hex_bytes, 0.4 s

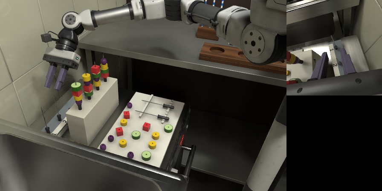R -294 479 703, -26 70 -67, -93 0 36, 28. Base. Camera 664, 1 59 81, 100 -1 0

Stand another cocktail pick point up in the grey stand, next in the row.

A6B6CB4B86A9627992BE0800800800
